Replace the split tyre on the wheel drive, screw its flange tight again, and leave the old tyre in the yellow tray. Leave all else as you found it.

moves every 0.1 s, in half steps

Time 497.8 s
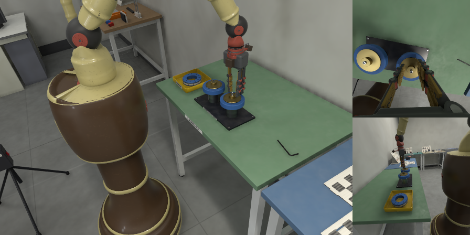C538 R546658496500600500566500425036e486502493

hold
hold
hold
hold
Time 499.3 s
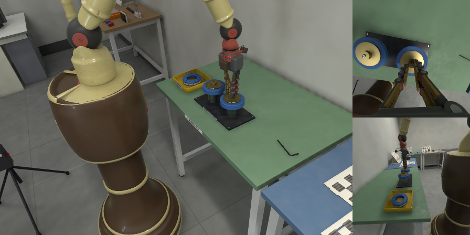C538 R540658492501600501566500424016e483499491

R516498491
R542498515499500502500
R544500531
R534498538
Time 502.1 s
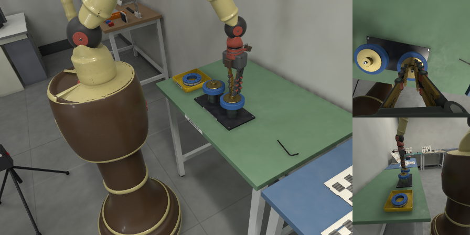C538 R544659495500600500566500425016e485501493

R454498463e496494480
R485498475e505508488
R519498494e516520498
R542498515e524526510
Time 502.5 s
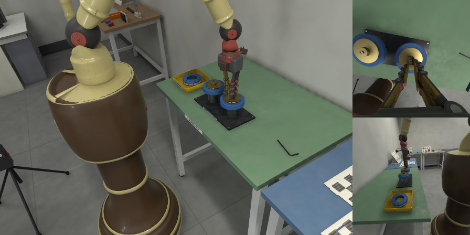C538 R541659490500600500566500424016e484500490

R544498529e524524518
R533496528e516516518
R511496518e508508512
R495496506e504504505
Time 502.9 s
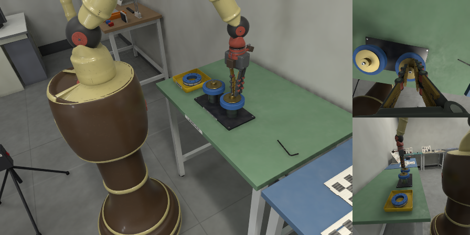C538 R547659496499600500566500424016e487503493

Re503504503
hold
hold
R499498511
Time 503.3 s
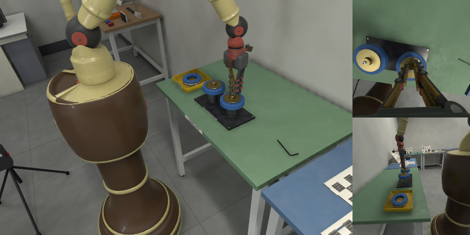C538 R546659496500600500566500424016e486502493

R494498516500498500500
R482498501
R465498481
R451498468
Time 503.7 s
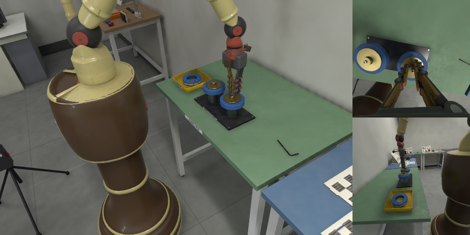C538 R544659495500600500566500425016e485501493

R455496465
R483496476
R512498492501500502500
R540498516
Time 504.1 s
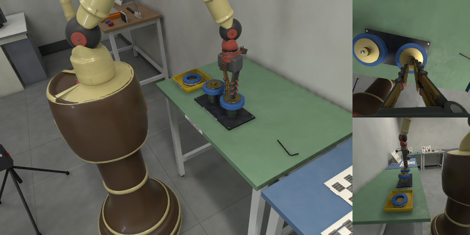C538 R541659491500600500566500425016e484500490

R544500531
R530498539
R507500531
R478500504
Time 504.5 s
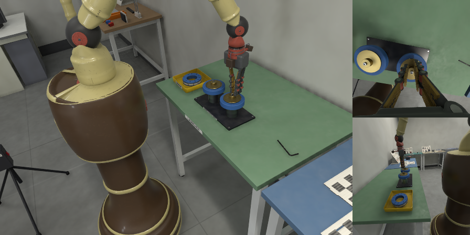C538 R547659497499600500566500425016e487503494

R461496480
R448496465
R450496464
R478500473
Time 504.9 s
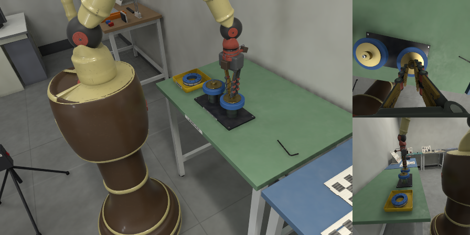C538 R541658492502600500567499425017e483499491

R509500489
R539498512
R544498531
R532498541
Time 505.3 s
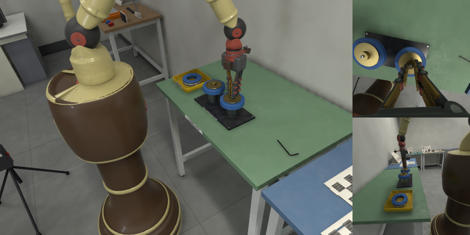C538 R543659492499600500566501425016e486502492

R507498533
R479498506
R461496480
R448498465
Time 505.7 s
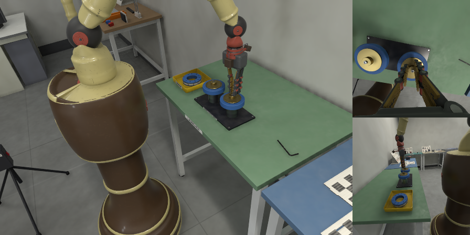C538 R545659496500600500566500425017e485501493

R452498464
R483498476
R512500490
R537498512
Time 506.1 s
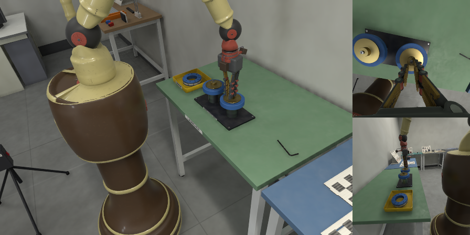C538 R540659491500600500566500425016e484500490

R542498530
R534498540
R510496535
R479498508
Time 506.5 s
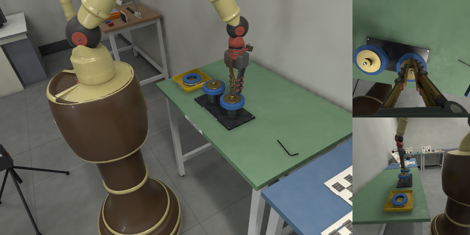C538 R547659497499600500566500425016e486503494

R461496480
R448496465
R450498464
R483500476
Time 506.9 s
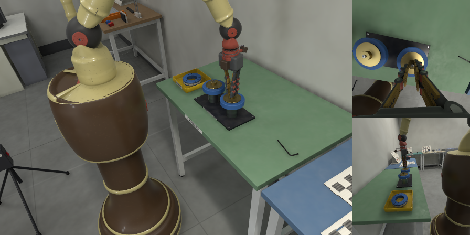C538 R541658492502600500566499425016e483499491

R509500489
R537498512
R542498530
R530498531
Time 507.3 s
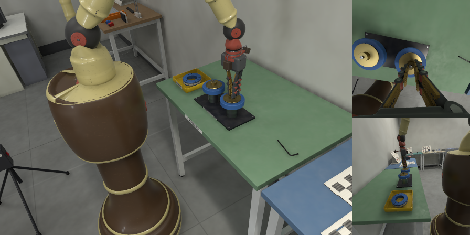C538 R544659493500600500566500425016e486502492

R512496519
R493498506
hold
R494496500
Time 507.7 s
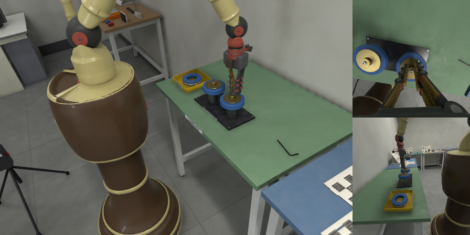C538 R546659496500600500566500425016e486502493

hold
R500494500500500500540
R500482500500500500540
R499468498500498500540
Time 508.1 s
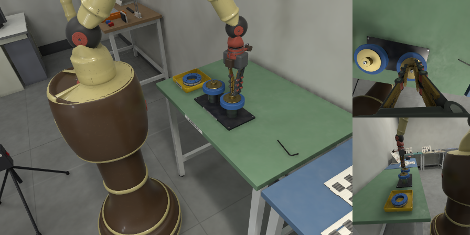C538 R546658496500600500566500425016e486502493

R504460486499488498540
R513462471500470500540
R533476447500440500540
R549494425500412500540
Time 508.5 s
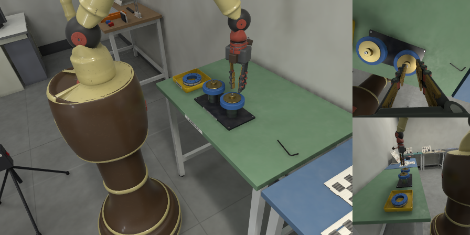C538 R548651493500600500576500436029e483499490

R558516411500396500540
R557528409500388500540
R556534411500386500540
R554536414499386498540
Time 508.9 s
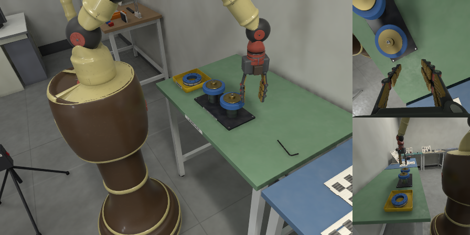C538 R562657473499600501599501514066e491509480

R556540411499386496540
R557540409497384497500
R559540408497382497500
R559540410497382497500
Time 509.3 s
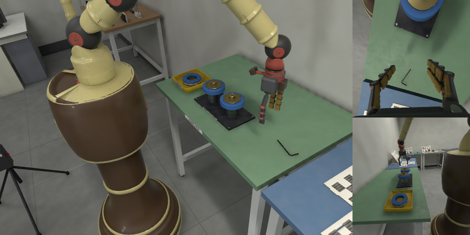C538 R574665454500600501557500582100e499523469

R556540413499382498500
R553540418499386498500
R541538438499416496500
R524536462497454497500
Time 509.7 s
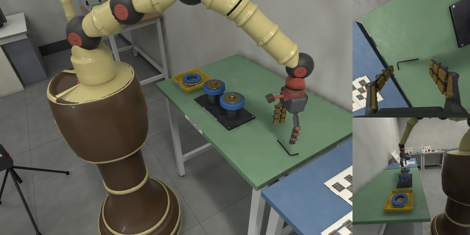C538 R586675437499600502485498599106e504541460

R510532483497482497500
R501528498
R497516503
hold
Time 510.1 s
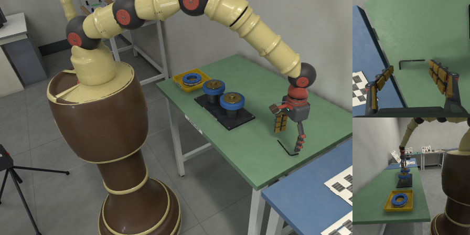C538 R587681435500600501477499597106e506547459

hold
hold
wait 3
R497494505
hold
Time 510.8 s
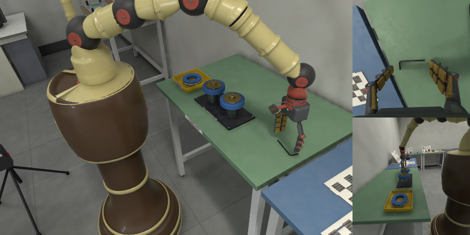C538 R587681435500600500477500597106e506547459

hold
hold
R496520501
R496542501
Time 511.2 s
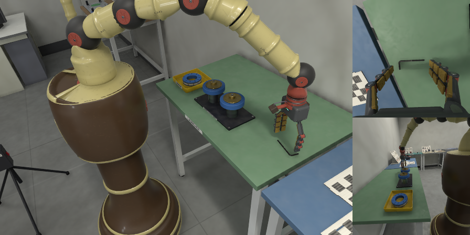C538 R587682435501600500477500597106e506548459

R495548504
R501530502
R499512502
hold
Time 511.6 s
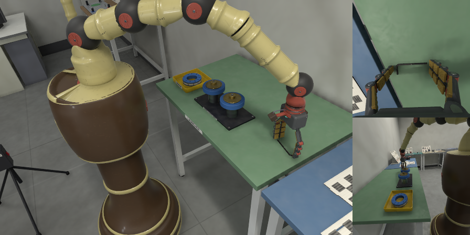C538 R587690436500600501477499597106e507554458

hold
hold
hold
R498500501
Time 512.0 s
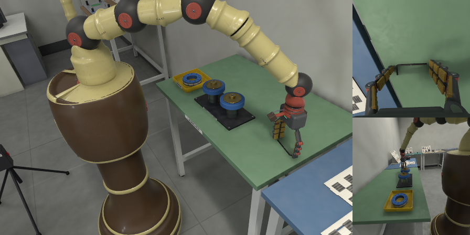C538 R587690436500600500477500597106e507554459

R498504501
R498506501
R498506501
R497496503
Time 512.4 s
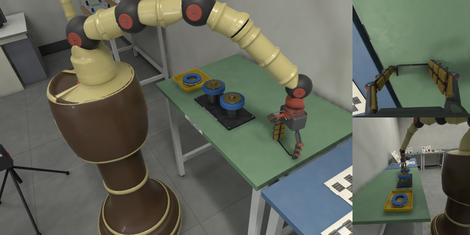C538 R587691435500600500477500597106e508555458

hold
hold
hold
hold
hold
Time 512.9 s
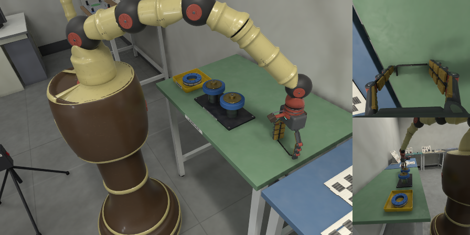C538 R587691436500600500477500597106e508555459

R498496501500500500490
R498496501500498500490
R498496501500498500480
hold
hold
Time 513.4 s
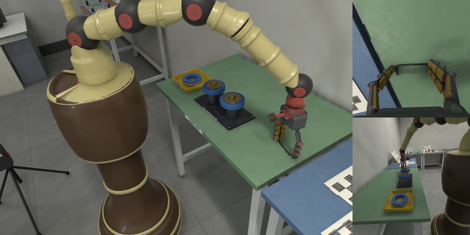C538 R587691436500600500477500597097e508555459

hold
hold
hold
hold
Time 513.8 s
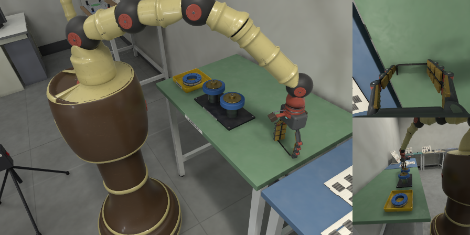C538 R587690435500600500477500597094e508555458

hold
hold
hold
R495488504
R495468504
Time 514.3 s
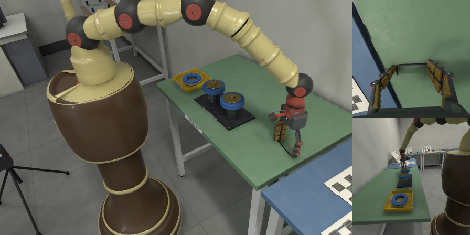C538 R587690436500600500477500597093e507555459

R497422503
R496382501
R496362501
R494368502
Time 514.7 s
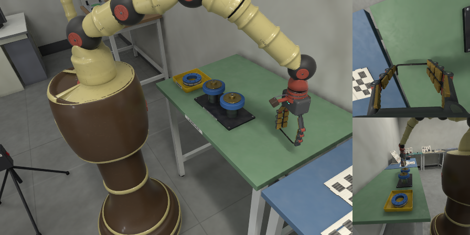C538 R587671436501600500476500597093e503539460

R493386506
R491410513502504501500
R484438525513520496500
R478458533528540490500
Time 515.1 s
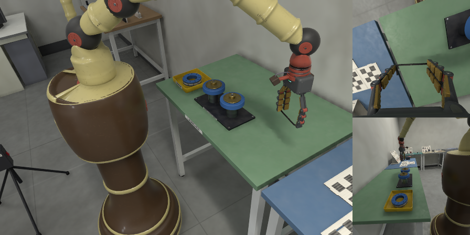C538 R586653437501600501479499598093e498526461

R468474542542554488500
R464482550549560490500
R462490555555562497500
R463494559559560502500
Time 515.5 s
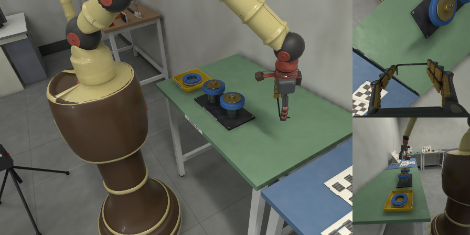C538 R579649447515594530521467592094e491518456

R461496561560556508500
R461496561562554513500
R461494559564550519500
R460496557567548524500
